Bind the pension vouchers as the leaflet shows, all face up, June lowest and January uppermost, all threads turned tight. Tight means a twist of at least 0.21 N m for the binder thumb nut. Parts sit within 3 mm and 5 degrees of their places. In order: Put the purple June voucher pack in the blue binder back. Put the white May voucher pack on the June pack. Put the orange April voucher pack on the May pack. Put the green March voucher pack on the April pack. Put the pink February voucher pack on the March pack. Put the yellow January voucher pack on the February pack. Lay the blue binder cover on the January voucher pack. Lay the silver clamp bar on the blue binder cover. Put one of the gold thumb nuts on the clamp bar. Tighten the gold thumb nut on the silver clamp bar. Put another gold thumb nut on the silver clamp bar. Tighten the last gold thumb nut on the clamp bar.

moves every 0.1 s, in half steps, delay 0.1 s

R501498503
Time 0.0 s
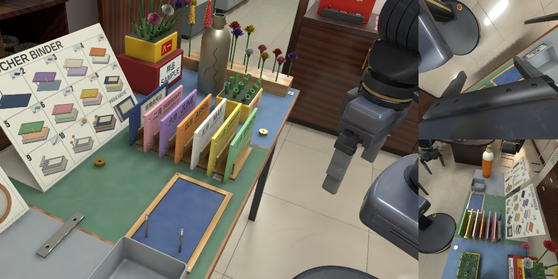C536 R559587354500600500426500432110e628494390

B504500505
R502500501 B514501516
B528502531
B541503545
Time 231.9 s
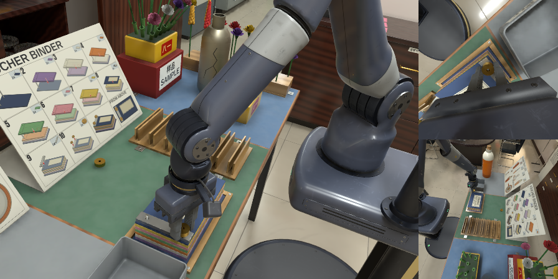C536 R498643367499600501428500431027e543516391

R503498499500518500500
R503498499498518499500
R503498499498518499500
R503498499500518500500
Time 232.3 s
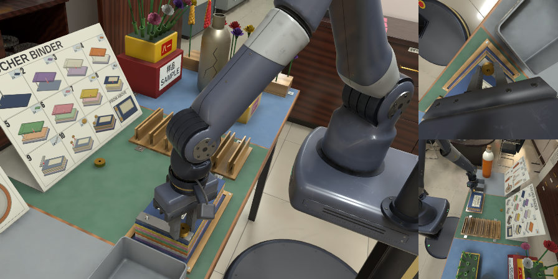C536 R498643367499600501419500441027e543517391

R503498499499516502500
R503498499499516502500
R503498499500518500500
R503498499500518500500
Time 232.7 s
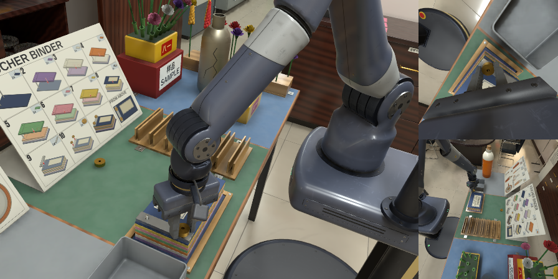C536 R498643367499600501413500452027e543517391

R503498499497518501500
R503498499497518501500
R503498499500518500500
R502498501500494500500
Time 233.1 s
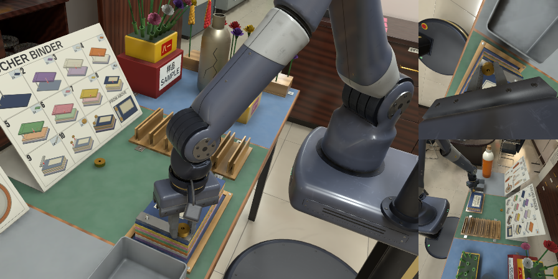C536 R498643367499600501407499464027e543516391

hold
hold
hold
hold
R502498501500526500500
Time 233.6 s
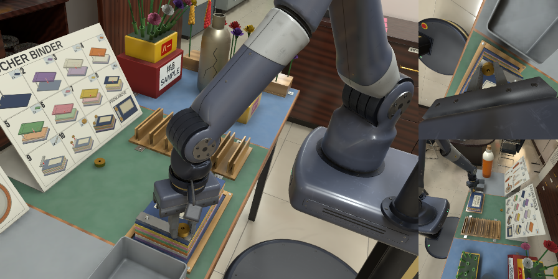C536 R498643367499600501408499460027e543516391

R502498501500554500500
R502498501499566502500
R502498501499566502500
R502498501499566502500
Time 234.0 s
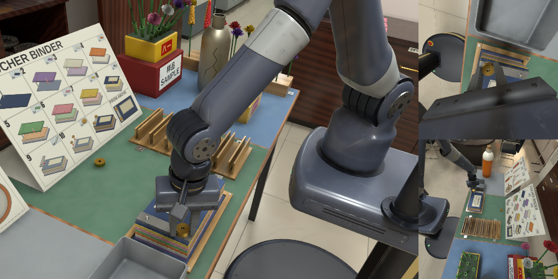C536 R498643367499600501400499498027e543516391

R501498503499562502500
R501498503499540502500
hold
hold
